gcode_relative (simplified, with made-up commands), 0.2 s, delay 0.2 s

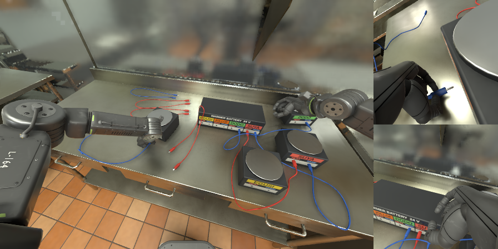R 561 -357 210, 21 51 -84, 94 -34 3, 8, tips 15 24 90, 15 54 92, 6 36 62, -8 34 55, -18 33 50. L 554 183 15, 20 -20 -96, -24 -96 15, 0, tips 10 -29 90, 15 -47 92, 6 -37 53, -8 -36 47, -19 -36 43. Base. Head 0 45. Camera 135 -2 567, 71 0 -71, 0 -100 0

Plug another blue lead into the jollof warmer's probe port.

T1 G91 G1 X0.0 Y0.0 Z0.0 A0.0 B0.0 C0.0 S9.0
T2 G91 G1 X-0.4 Y0.0 Z-3.3 A0.0 B0.0 C0.0 S0.0
T2 M100 (ring) 0.1 0.0 1.1
T2 M100 (little) 1.0 0.2 1.0
